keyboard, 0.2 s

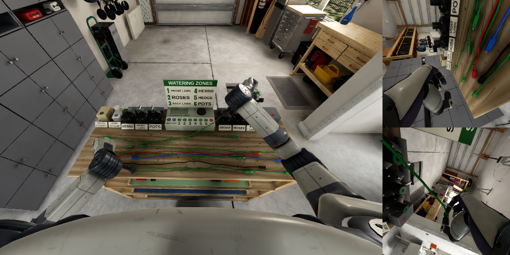R 319 399 505, 90 41 18, -19 0 98, 2, tips 18 35 106, 19 59 108, 7 45 63, -10 43 56, -22 42 51. L -413 531 257, -79 61 2, -2 0 -100, 10, tips 17 -30 107, 18 -65 108, 6 -44 75, -10 -40 66, -21 -39 60. Base. Head 0 53. Camera 1523, 0 80 60, 100 0 0

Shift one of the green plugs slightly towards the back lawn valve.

R> d5 f10 w2 x2
